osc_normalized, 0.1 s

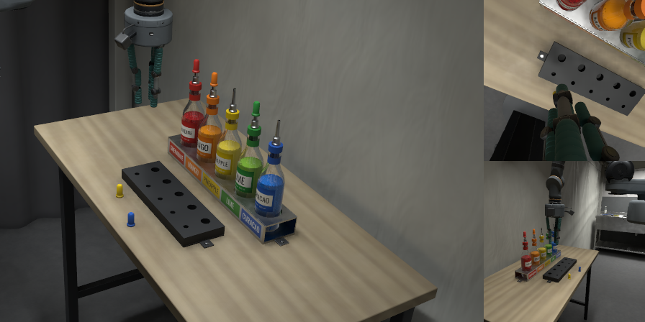R 505 67 221, 1 0 -100, 94 -34 1, 27. Camera -137 -1221 883, 51 71 -49, 84 -54 9

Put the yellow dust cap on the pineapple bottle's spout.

[-0.093, -0.035, -0.115, 0.000, 0.000, 0.000, 0.57]
